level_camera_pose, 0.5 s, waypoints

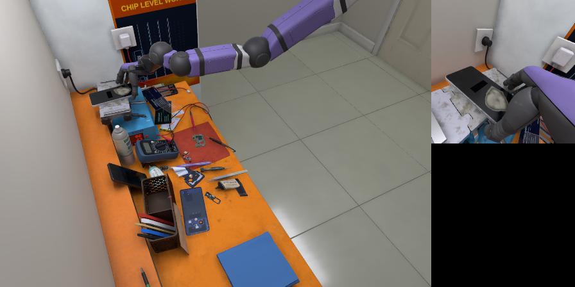R -324 699 893, -34 93 -16, -66 -11 75, 85, tips 16 2 124, 21 101 120, 4 102 123, -14 96 121, -28 99 100. Base. Camera 877, 0 74 67, 100 0 0
R419675473466593484434489575085t500500500i500500500m500500500r500500500l500500500 B500500500

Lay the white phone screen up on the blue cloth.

R419675473466593484435489575075t501510501r501484502l500499500
